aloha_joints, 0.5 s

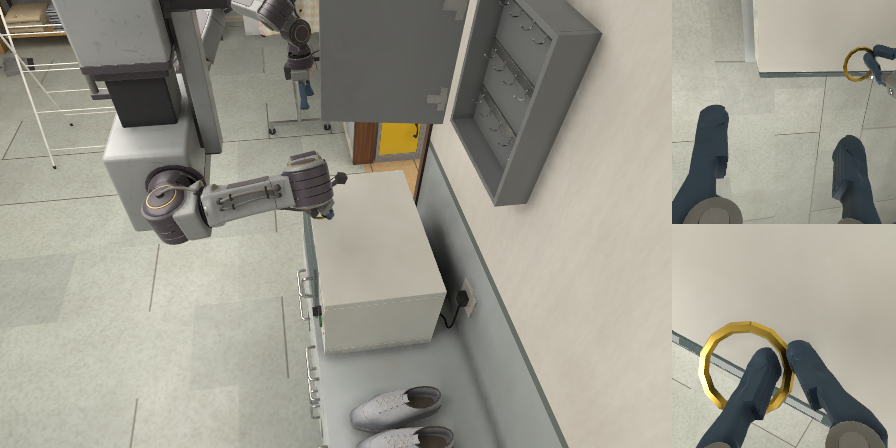R joints 102 3 58 105 44 16 146, 364 24 1133, 31 27 -91, 66 -75 0, 6. L joints 154 51 50 119 72 -37 141, 338 241 1363, 11 -17 -98, -24 -96 14, 72. Torso joints 840. Base. Camera 253 -869 2081, 10 66 -74, 99 -14 1
[2.684, 0.899, 0.874, 2.083, 1.251, -0.650, 2.464, 1.00, 1.780, 0.060, 1.011, 1.828, 0.762, 0.286, 2.552, 0.08, 0.840, 0.000, 0.000, 0.000]

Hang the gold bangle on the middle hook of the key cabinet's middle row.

[2.684, 0.899, 0.874, 2.083, 1.250, -0.650, 2.464, 1.00, 1.884, 0.192, 1.043, 1.955, 0.756, 0.431, 2.637, 0.00, 0.840, 0.000, 0.000, 0.000]
